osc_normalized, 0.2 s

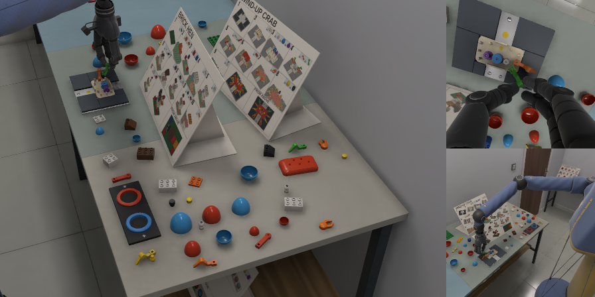R 834 173 864, -2 1 -100, 18 98 1, 4, tips 0 -14 176, 15 13 178, -15 12 177. Base. Camera -178 -1279 1999, 55 51 -66, 69 -73 1

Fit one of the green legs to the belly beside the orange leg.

[-0.001, 0.003, -0.011, 0.005, -0.001, 0.002, 1.00, 0.000, 0.000, 0.000, 0.000, 0.000, 0.000, 0.000, 0.000, 0.000, 0.000, 0.000, 0.000]
